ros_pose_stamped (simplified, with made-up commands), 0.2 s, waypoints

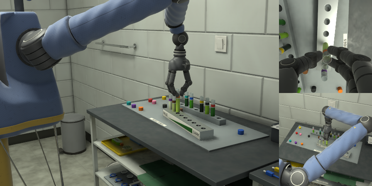R 714 -272 157, -4 0 -100, -97 22 4, 7, tips 0 -17 176, 15 13 178, -15 13 178. Camera -297 -1522 523, 52 83 -22, 84 -54 -3
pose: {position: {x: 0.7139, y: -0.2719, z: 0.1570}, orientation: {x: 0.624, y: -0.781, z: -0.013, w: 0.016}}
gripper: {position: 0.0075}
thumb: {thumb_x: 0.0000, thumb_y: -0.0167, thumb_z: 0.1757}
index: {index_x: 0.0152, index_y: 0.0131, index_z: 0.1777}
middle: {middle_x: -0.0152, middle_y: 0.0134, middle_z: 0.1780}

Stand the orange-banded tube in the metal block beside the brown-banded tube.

pose: {position: {x: 0.7131, y: -0.2717, z: 0.1475}, orientation: {x: 0.625, y: -0.780, z: -0.013, w: 0.015}}
gripper: {position: 0.0000}
thumb: {thumb_x: 0.0000, thumb_y: -0.0101, thumb_z: 0.1728}
index: {index_x: 0.0152, index_y: 0.0079, index_z: 0.1754}
middle: {middle_x: -0.0152, middle_y: 0.0069, middle_z: 0.1758}
